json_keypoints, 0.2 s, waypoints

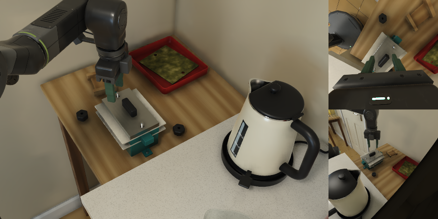R 477 -364 160, 0 0 -100, 86 -50 0, 51. Camera -223 -273 838, 65 -21 -73, -28 -96 3
{"arm": {"points": [477.6, -363.4, 280.2, 446.7, -345.9, 160.2, 507.8, -381.5, 160.1]}}

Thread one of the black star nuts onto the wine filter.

{"arm": {"points": [493.0, -340.2, 270.0, 457.4, -339.1, 150.1, 528.0, -341.9, 150.0]}}
